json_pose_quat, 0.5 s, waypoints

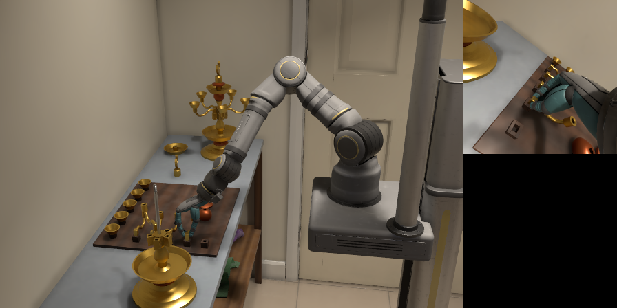R 511 131 47, 0 23 -97, 100 0 0, 6, tips 12 31 105, 17 50 106, 3 48 105. Base. Camera 146 1336 857, 17 -89 -42, -98 -18 -2
{"arm": {"position": [0.511, 0.131, 0.047], "rotation": [0.084, -0.701, -0.704, -0.083], "gripper": 0.006, "thumb": [0.012, 0.031, 0.105], "index": [0.017, 0.050, 0.106], "middle": [0.003, 0.048, 0.105]}, "base": [0.000, 0.000, 0.000]}

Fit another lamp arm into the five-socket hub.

{"arm": {"position": [0.503, 0.252, 0.200], "rotation": [0.049, -0.838, -0.538, -0.078], "gripper": 0.000, "thumb": [0.015, 0.052, 0.096], "index": [0.017, 0.035, 0.100], "middle": [0.004, 0.041, 0.102]}}
